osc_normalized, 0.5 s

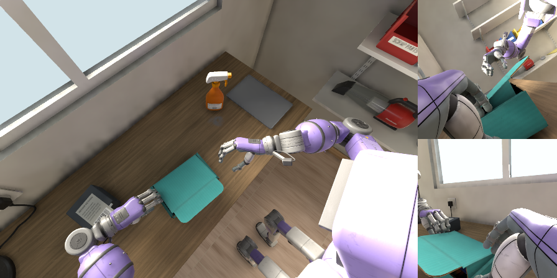R 451 11 935, 1 72 -70, 88 32 35, 44, tips 15 18 124, 21 76 125, 4 76 125, -13 76 122. L 515 294 878, -5 -61 -79, 0 79 -61, 39, tips 15 -17 124, 20 -72 125, 4 -71 124, -13 -76 121. Base. Camera 359 191 1577, 30 -27 -92, -64 -77 1

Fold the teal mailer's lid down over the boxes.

[0.000, 0.000, 0.000, 0.000, 0.000, 0.000, 0.09, 0.000, 0.000, 0.000, 0.000, 0.000, 0.000, 0.000, 0.000, 0.000, 0.000, 0.000, 0.000, 0.017, 0.058, 0.053, 0.037, 0.008, 0.006, 0.17, 0.000, 0.000, 0.000, 0.008, -0.029, -0.003, -0.004, -0.028, 0.009, 0.006, -0.007, 0.005, 0.000, 0.000, 0.000]
